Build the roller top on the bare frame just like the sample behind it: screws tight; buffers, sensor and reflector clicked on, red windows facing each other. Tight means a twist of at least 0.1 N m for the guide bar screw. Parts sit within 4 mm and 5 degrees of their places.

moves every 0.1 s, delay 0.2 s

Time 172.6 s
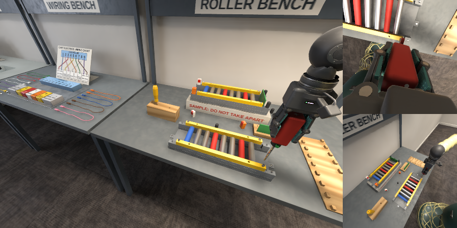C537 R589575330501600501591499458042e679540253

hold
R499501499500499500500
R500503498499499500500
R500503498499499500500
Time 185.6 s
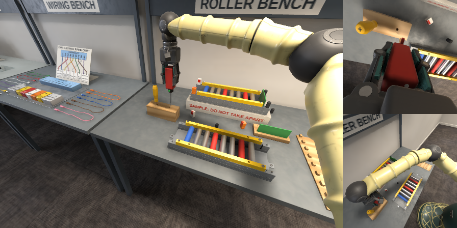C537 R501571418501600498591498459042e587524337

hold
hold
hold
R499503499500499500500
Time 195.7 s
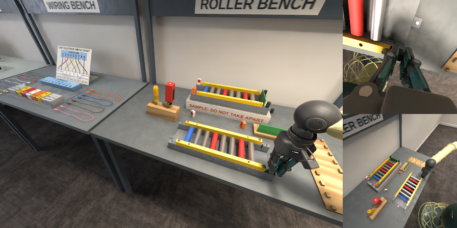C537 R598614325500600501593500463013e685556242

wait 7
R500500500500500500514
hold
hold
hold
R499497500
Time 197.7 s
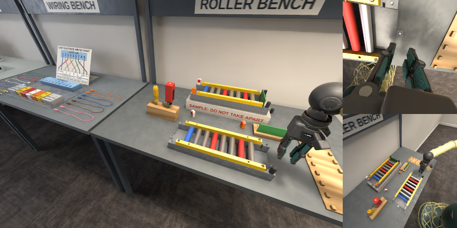C537 R611605335499600500584501445027e685554240

R523500529500530499500e498498512
R521500530500530499500e497497515
R519501530500530499500e496496517
R518500531501530499500
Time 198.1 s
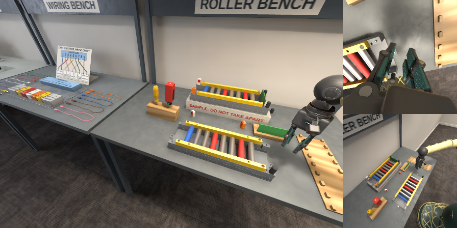C537 R623605346499600499552500415027e685553243

R517500532501530499500
R517500532500529499500
R516500533500529499500
R515500533501530499500
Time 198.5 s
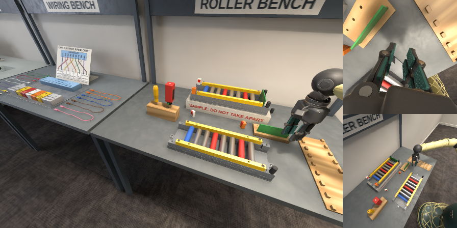C537 R632605360499600499510500400027e683551251

R515500533501530498500
R515500533500530498500e491496525
R514500534500529499500
R514501534501529499500
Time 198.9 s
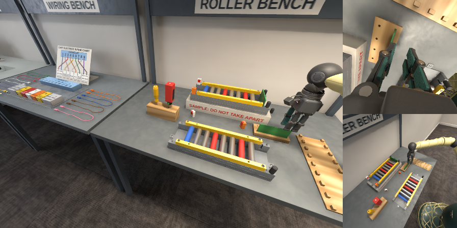C537 R639605374499600499466499406027e679547261

R513500534501530499500
R512500534501530499500
R512500534501530499500
R513501534501529499500
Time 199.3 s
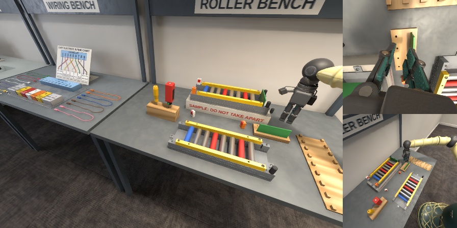C537 R645605388499600499429499430027e674546272

R514500534500529499500
R513500535500530499500
R512501535501530498500
R513501534501529498500
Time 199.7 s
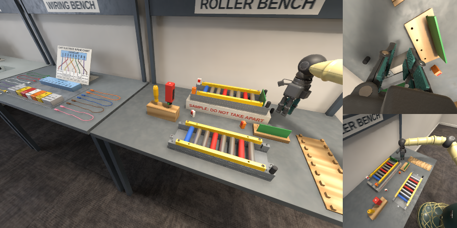C537 R651605403499600499406499467027e668544285

R514502536501529499500
R514505539501529499500
R515509543500524499500
R516513542500517499500
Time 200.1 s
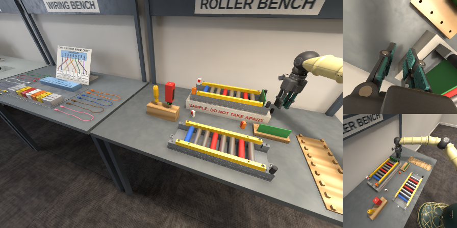C537 R657606418499600499401499510027e659544298

R510517530501509499500
R505518514
R502511503
R500503501501500499500
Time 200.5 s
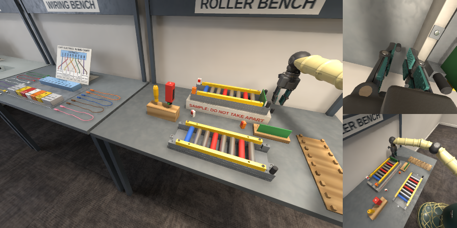C537 R663611434499600499407499537027e645551315

hold
hold
hold
R500501499500500500505
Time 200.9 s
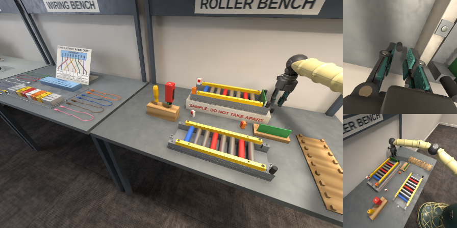C537 R664614435499600500407499537027e645553317

R500508499
R501515498
R501519498500500499500
R501519498
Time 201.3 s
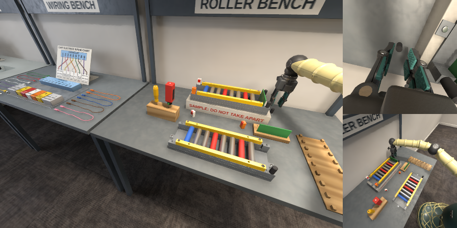C537 R664615435500600500407500537032e645553317

R499516499
R499513499
R499507500
hold
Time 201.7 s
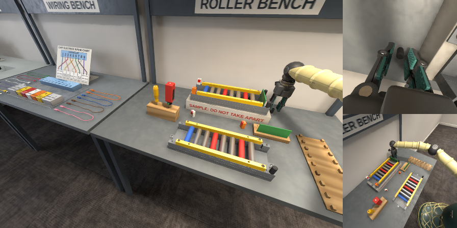C537 R664623435500600500407500537032e646556316

hold
hold
hold
R500499500500500500467
hold
